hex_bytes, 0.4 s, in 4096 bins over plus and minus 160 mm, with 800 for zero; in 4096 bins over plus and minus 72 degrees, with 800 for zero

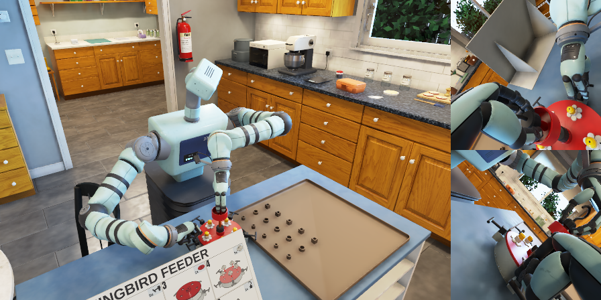R -106 710 761, 33 91 27, 70 -42 58, 0, tips 18 37 68, 15 38 104, 5 37 63. L -22 603 799, 1 100 0, -12 0 99, 18, tips 14 -24 104, 20 -56 105, 5 -53 105. Base. Camera 752, 0 45 89, 100 1 0

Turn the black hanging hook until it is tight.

800800800800800800FFF8008008007FD82A8168008008008087FC7F78077FDC37F687F37FC800800800800800800800800800800
